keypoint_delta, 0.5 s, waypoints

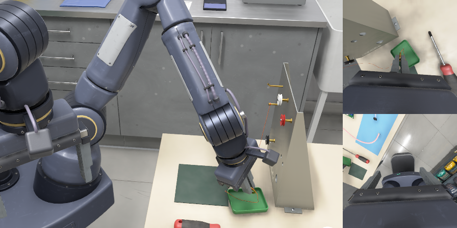R -174 399 383, 0 100 0, -84 0 -55, 110. L 181 664 646, 37 92 15, -55 34 -76, 4. Camera 717, 0 58 82, 100 0 0

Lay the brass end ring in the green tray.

R500500500499500499499500499 L500510500502498504497501497
